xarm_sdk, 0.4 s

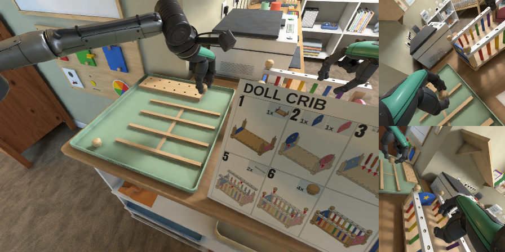R 633 -258 198, 24 16 -96, 80 53 29, 34, tips 15 22 124, 24 71 125, 6 71 125, -10 40 66, -21 39 60. L 613 73 170, 1 0 -100, -95 32 -1, 21, tips 16 -28 124, 23 -63 125, 7 -66 125, -10 -43 57, -22 -42 52. Base. Head 11 34. Camera 171 17 455, 68 16 -71, 19 -98 -4
right.set_servo_cartesian([632.8, -257.6, 197.5, 163.1, -0.1, 123.7])
right.set_gripper_position(298)
right.move_thumb(14.9, 22.2, 124.3)
right.move_index(23.7, 70.9, 125.1)
right.move_middle(6.1, 71.0, 124.8)
right.move_ring(-9.7, 40.3, 65.7)
right.move_little(-21.4, 39.3, 59.6)
left.set_servo_cartesian([613.5, 72.8, 169.8, -179.2, 0.1, -108.4])
left.set_gripper_position(190)
left.move_thumb(15.9, -27.9, 124.0)
left.move_index(23.2, -62.6, 124.6)
left.move_middle(6.6, -66.1, 125.2)
left.move_ring(-10.1, -42.7, 56.9)
left.move_little(-21.6, -41.5, 51.8)
base.move(0.0, 0.0, 0.0)
head.move(11.4, 34.3)

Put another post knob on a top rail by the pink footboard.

right.set_servo_cartesian([633.0, -257.7, 198.3, 163.0, -0.1, 123.7])
right.set_gripper_position(297)
right.move_thumb(15.0, 22.3, 124.3)
right.move_index(23.6, 70.6, 125.1)
right.move_ring(-9.7, 39.6, 65.7)
right.move_little(-20.9, 39.1, 59.6)
left.set_servo_cartesian([613.1, -28.5, 194.2, -178.7, -0.2, -113.2])
left.set_gripper_position(54)
left.move_thumb(15.9, -33.9, 123.0)
left.move_index(23.2, -59.5, 124.6)
left.move_middle(6.6, -63.8, 123.7)
left.move_ring(-10.2, -42.9, 56.9)
left.move_little(-21.2, -41.5, 51.7)
